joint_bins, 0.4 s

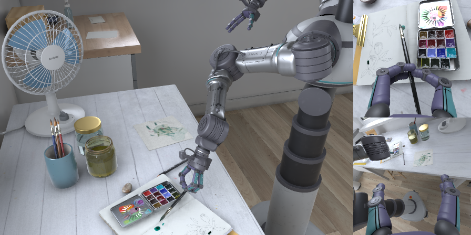R joints 147 59 37 123 -25 -34 53, 303 -100 302, 17 79 -59, 87 -40 -28, 83, tips 0 -50 96, 8 49 97, -8 49 97. L joints 75 -17 -60 117 155 -37 17, 218 439 45, 12 63 -76, 87 -43 -22, 0, tips 0 5 83, 8 -1 84, -8 -9 85. Torso joints 314. Camera -75 982 651, 43 -73 -53, -87 -50 -1

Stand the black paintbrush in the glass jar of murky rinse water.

128 128 128 128 128 128 128 255 128 128 128 128 128 128 128 128 128 144 133 132 135 123 121 136 0 128 128 128 128 128 128 128 128 128 128
